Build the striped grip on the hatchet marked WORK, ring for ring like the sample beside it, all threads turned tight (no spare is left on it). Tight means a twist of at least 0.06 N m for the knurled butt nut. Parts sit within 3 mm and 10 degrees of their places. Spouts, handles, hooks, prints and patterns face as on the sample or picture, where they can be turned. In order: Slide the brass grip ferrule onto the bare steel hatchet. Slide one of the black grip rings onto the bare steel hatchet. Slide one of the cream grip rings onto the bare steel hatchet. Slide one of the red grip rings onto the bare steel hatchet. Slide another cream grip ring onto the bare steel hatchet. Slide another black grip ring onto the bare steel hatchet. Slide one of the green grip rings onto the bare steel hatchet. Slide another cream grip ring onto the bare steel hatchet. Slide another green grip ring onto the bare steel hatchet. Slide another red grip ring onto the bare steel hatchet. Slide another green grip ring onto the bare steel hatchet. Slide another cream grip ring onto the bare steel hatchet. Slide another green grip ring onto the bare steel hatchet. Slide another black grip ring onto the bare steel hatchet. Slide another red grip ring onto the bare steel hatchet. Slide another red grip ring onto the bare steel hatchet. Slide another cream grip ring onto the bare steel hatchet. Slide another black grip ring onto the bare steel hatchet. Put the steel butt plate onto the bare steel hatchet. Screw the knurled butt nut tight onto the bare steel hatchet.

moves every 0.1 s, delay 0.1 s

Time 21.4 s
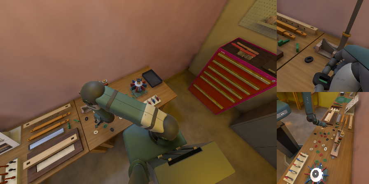C557 R408713311463588471439500579013t517526607i518565608m506544568e456583301

R482451536501504498500
R482451536501503499500
R482452535502503498500
R481452536502503498500
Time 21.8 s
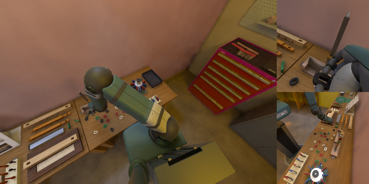C557 R400692326464590475444500583013t517526607i518565608m506544568e466566303

R481453537502503498500
R479457541502503498500
R477464545502503498500
R474474547501503498500
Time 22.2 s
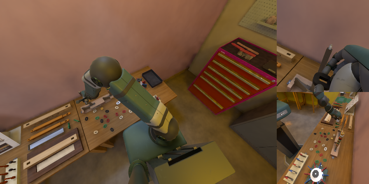C557 R393675340465591478446500584013t517526607i518565608m506544568e475557305

R473483548501503498500
R477491540501502499500
R484497530501502500500
R492499516501501500500
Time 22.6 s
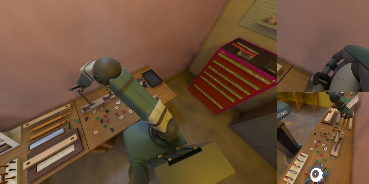C557 R382667360467592480450501586013t517526607i518565608m506544568e474562310

hold
R501500501
R501500501
R500500499
